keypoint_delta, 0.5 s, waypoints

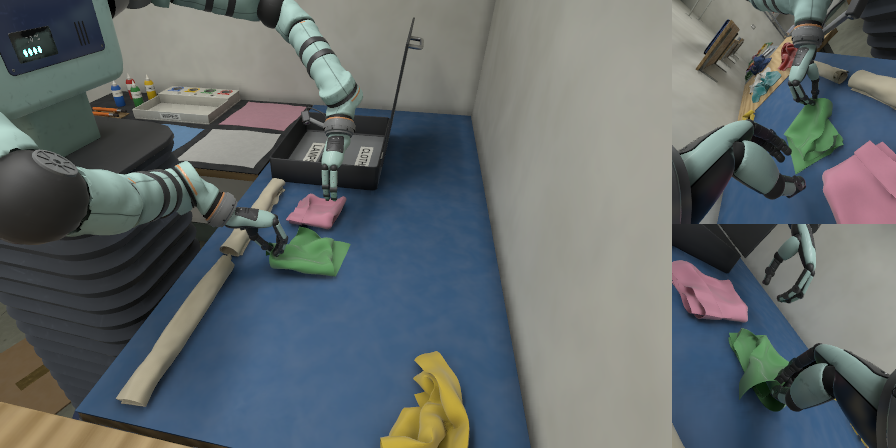R -124 485 595, 24 97 -1, 97 -24 6, 0, tips 14 37 103, 17 47 105, 3 46 104. L -12 425 718, -1 100 -4, 8 4 100, 30, tips 13 -18 105, 18 -60 105, 3 -61 105. Base. Camera 527, 0 58 81, 100 0 0

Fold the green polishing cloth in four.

R494502478501501509501501512t501508497i500493498m500498499 L500500500500500504500500495t500501500i500500500m500500500 B500500500
